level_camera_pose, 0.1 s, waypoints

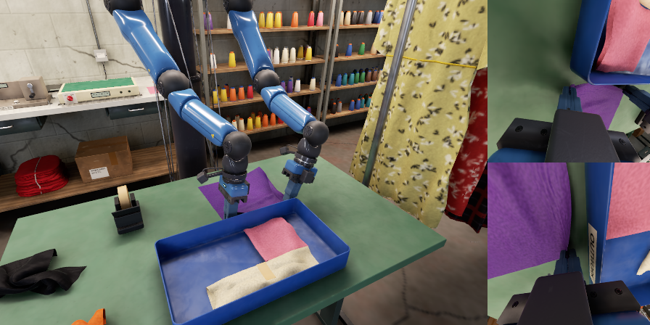R -46 527 608, -12 98 -16, 43 -10 -90, 6. L 139 523 693, -33 92 -23, -83 -40 -39, 2. Base. Camera 548, 0 49 87, 100 1 0
R488632402488598484543490410006 L535631423467592477417460461002 B500500500

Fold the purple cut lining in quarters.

R489632402488598484543490410004 L535631424468592479416461461010
